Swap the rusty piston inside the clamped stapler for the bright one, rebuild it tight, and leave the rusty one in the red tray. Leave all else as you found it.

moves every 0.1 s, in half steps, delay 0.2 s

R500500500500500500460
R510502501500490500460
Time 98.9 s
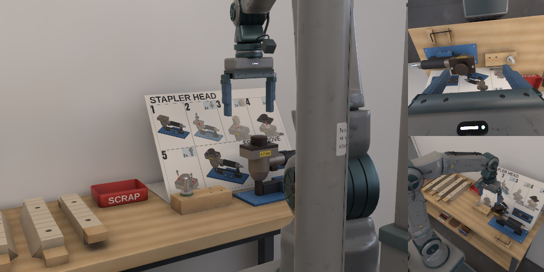C510 R524535503499600501413500451110e541455418

R524506500500474500460
R550512502500448500460
R577518503498422500460
R595522504498404500486
R601524503500396500500
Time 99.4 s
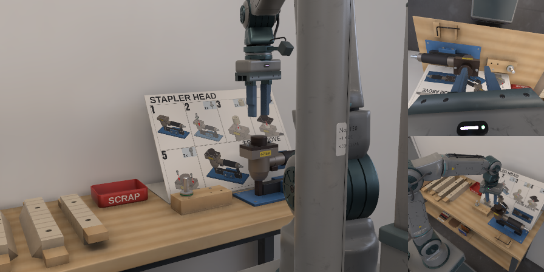C510 R534537503499600500436500423023e543455418

R599530503500396500500
R595542504500398500500
R585558505500408500500
R570572502500422500500
R550588502500444500500
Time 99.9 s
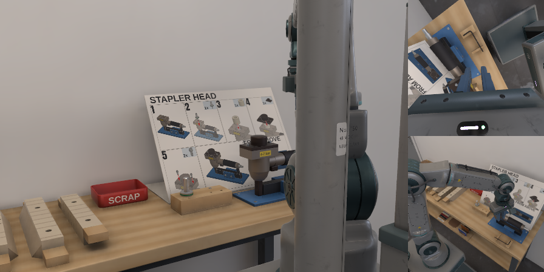C510 R560548504500600500524500403020e546456424

R532598501502466500500
R516602501502482500500
R504600500
R500582500
R500554500
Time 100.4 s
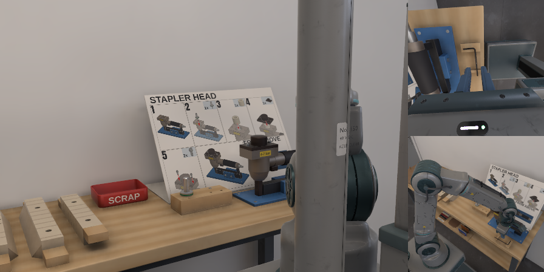C510 R568574504500600500552500414020e548460438

R500528500
R498510500
R498502500
R500500500
hold
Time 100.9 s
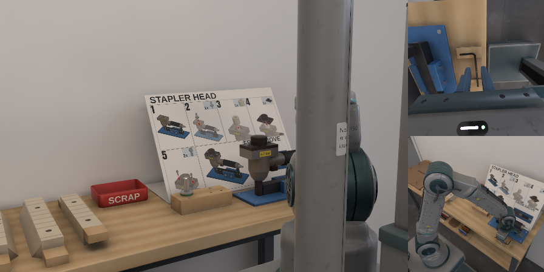C510 R568582504500600500552500414020e548462443

hold
R500500500
R502508502
R504516502
R504524504
R504528504
R502528502
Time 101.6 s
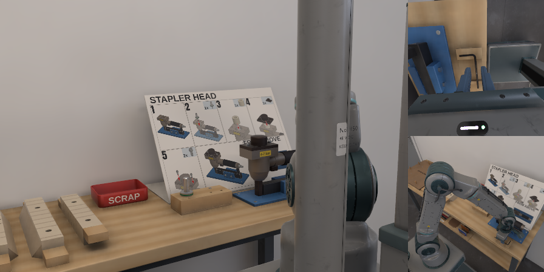C510 R569584505500600500551500414020e549464446

R502522500
R500510498500500498500
hold
hold
R500500500500500500480
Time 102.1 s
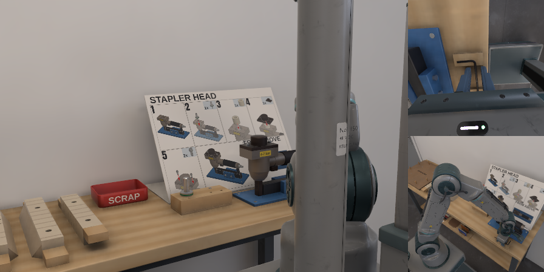C510 R569590505500600500551500414020e549465449

hold
hold
hold
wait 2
R502484498
R502464496
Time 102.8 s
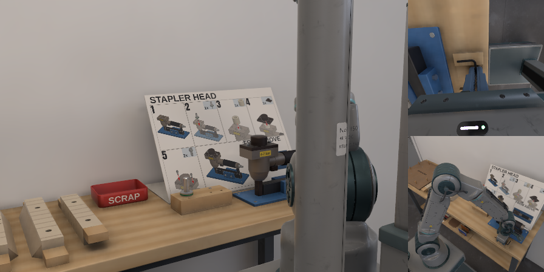C510 R569590505501600500551500414004e549465449

R497436492
R489418485
R461424473498502500500
R431444464
R410468460498502500500
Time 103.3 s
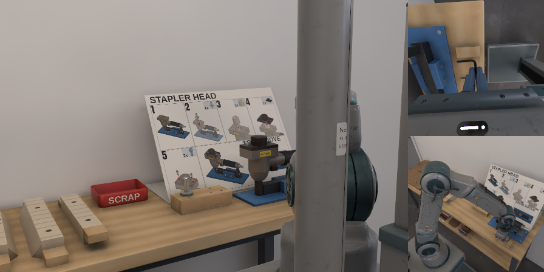C510 R567575502501600500551500414004e547459435

R406484456500502500500
R404492458500502502500
R406492464500502502500
R418494481500502500500
R430496500
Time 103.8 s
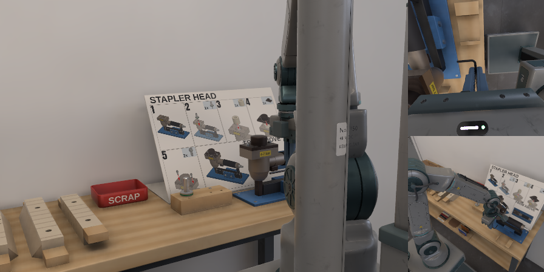C510 R543568491500600500549500413004e543456421

R443498517
R454500524
R468500527
R482500524
R493500513
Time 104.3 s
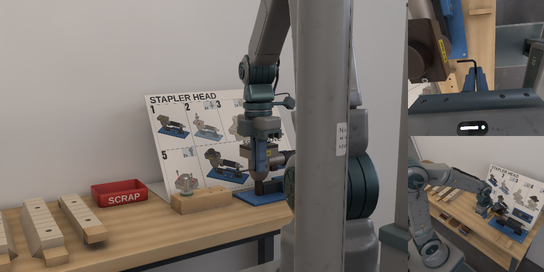C510 R526567494500600500549500413004e540456425

R498500504
R500500500
hold
hold
R498494496
R497490494
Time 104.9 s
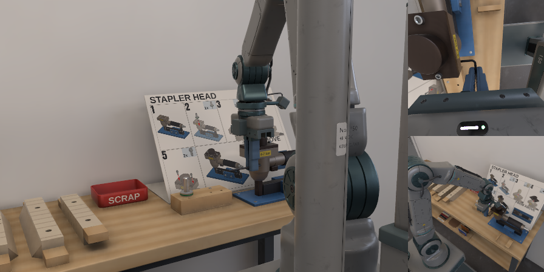C510 R524567496500600500549500413004e539457426

R497488494
R498488498
R500488502
R500488502
R498488502
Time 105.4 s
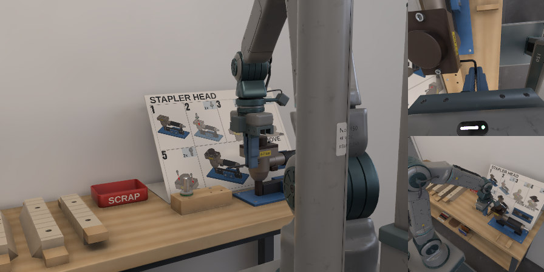C510 R524565495500600500549500413004e540456424

R498488504
R498490504
R498490504
R497490506
R495490508
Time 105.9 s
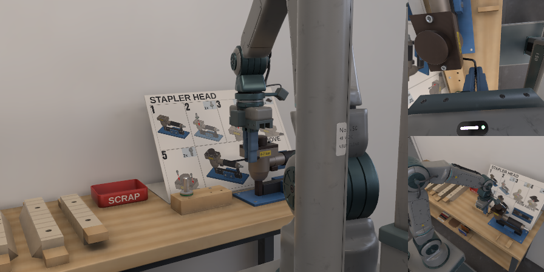C510 R524562496500600500549500413003e540456423

R495490508
R495492508
R495494508
R495494510
R495496510
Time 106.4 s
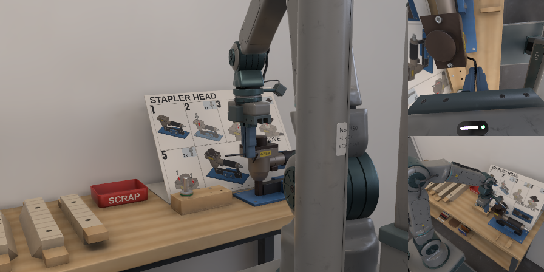C510 R522559498500600500549500413004e540456424

R495498508
R496498504
R498498502
hold
hold
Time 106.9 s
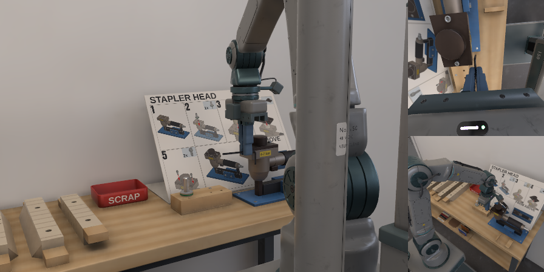C510 R521559500500600500549500413003e539457425

R501494488500504500500
R498488476500514500500
R484488475500546500500
R466494481500580500500
R457498488500598498500
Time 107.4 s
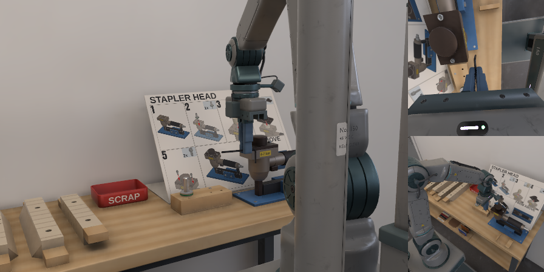C510 R520557496500600500534500406003e540456422

R455500488500606500500
R453500490500610500500
R453500490500610500500
R453500490500610500500
R453500490500610500500
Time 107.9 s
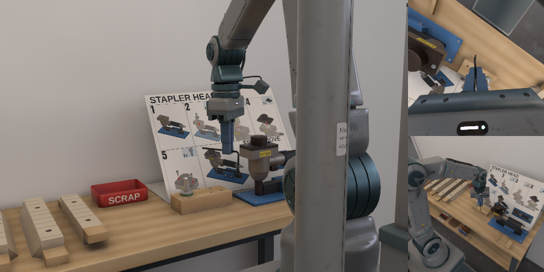C510 R506557493500600500433500426003e537456422

R453500490500610500500
R453500492502610500500
R455500492502610500500
R455500490500610500500
R453500490500610500500
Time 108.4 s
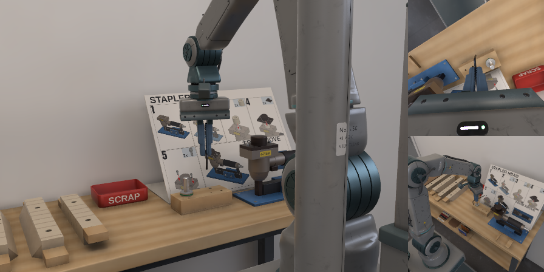C510 R493557490500600500402500519003e533457423

R453506490502606500500
R457530488502592500500
R463556489500574500500
R473574490500544500500
R481580492500518500500
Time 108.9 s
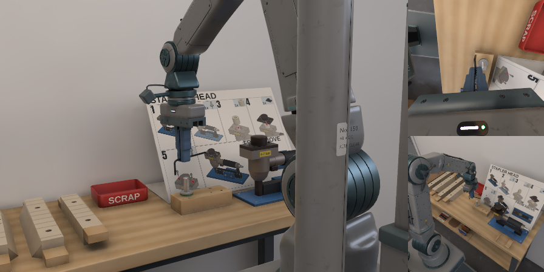C510 R482563488500600500445500583003e526459426

R487564493
R494544497
R498520498
R500508498
hold
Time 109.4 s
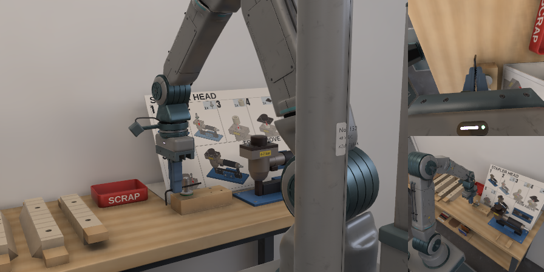C510 R479578486500600500452500588003e519462432

hold
hold
R498506498
R495514494
R493520493
R495520494
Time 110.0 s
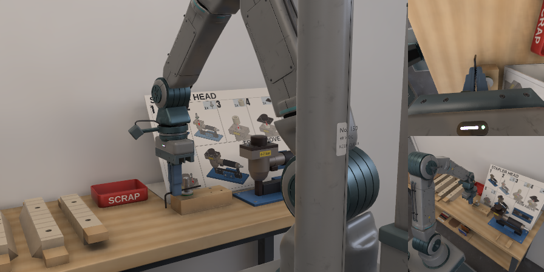C510 R478580486500600500452500587003e519462433

R498518498
R500516498
hold
R500504500500500500510
R500504500500500500505
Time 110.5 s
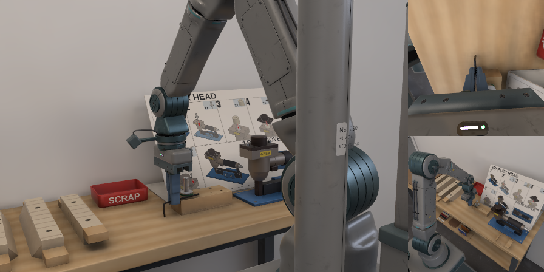C510 R478583485500600500451500587003e517463434

R498504500
R492500495503500494500
R485500491507500489500
R481502490507500487500
R483504491507500487500
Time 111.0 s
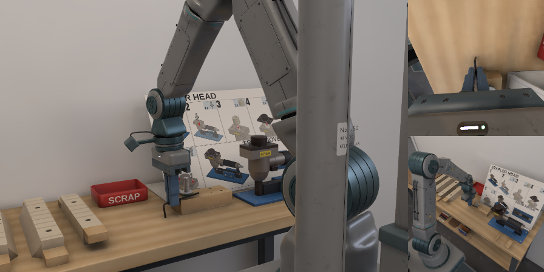C510 R476584484505600503451500587006e514464433

hold
R496500498502500498500
R500498500
R500500500500500500494
hold
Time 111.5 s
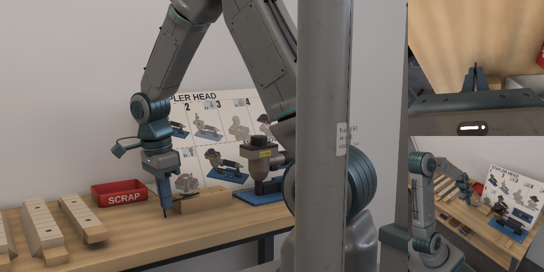C510 R474585483510599506451500587006e510465432

hold
hold
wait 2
R504486502497500506500
R508466503493500511500
R506438501493500513500
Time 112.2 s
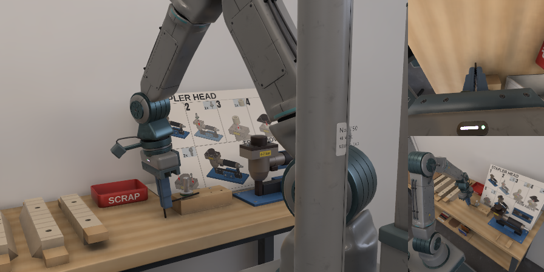C510 R474584483509600505452500587004e512464432

R502416502493504513500
R519410510495520508500
R540416521498536502500
R561434531500556500500
R576448537500570500500
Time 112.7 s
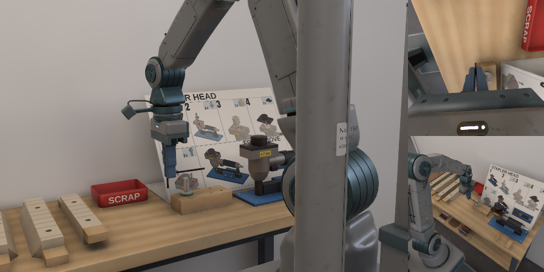C510 R479563485500600500464500593004e525459425

R584458543500576500500
R584460543500576498500
R582458541500576498500
R580458541500576498500
R578462541502574498500
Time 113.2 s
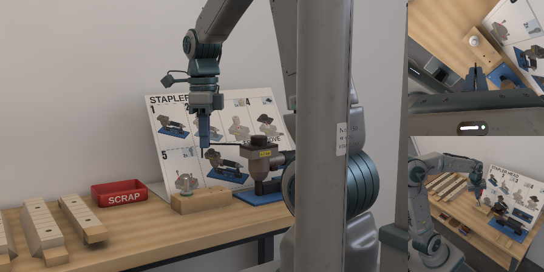C510 R501550496500600500533500594004e533456422

R576470539502570498500
R565484536500560500500
R555498531500550500500
R540506525500536498500
R529508515500524498500
